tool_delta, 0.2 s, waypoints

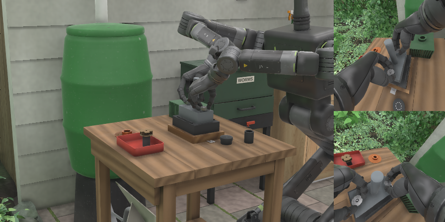R 84 399 1649, -14 94 -31, -93 -2 37, 14, tips 13 32 123, 24 59 124, 6 64 125, -10 43 56, -22 42 51. L 129 401 1565, 12 94 32, 93 0 -37, 16, tips 18 -31 124, 24 -62 125, 5 -62 125, -10 -43 56, -22 -41 51. Base. Camera 519, 0 26 97, 100 -1 0

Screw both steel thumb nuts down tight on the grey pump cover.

R500501502501499501486t512526489i498494498m499485493r500500500l501499501 L502499499500500501486t493474490i497512496m500511495r500500500l501500500 B500500500
